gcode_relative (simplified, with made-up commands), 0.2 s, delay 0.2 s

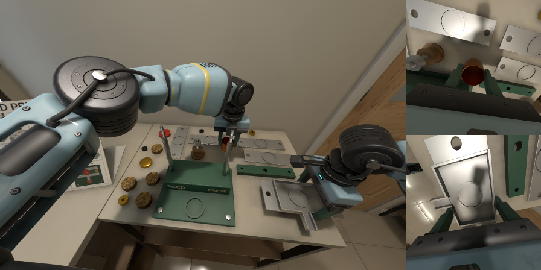R 395 -282 54, 0 -1 -100, 100 -4 0, 90. L 575 -55 76, 0 0 -100, -1 -100 0, 47. Base. Head 5 42. Camera 201 7 449, 74 7 -67, 9 -100 0

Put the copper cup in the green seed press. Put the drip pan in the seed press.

T1 G91 G1 X0.0 Y0.0 Z0.0 A0.0 B0.0 C0.0 S70.0
T2 G91 G1 X-13.2 Y18.6 Z37.2 A0.0 B0.0 C0.0 S44.9
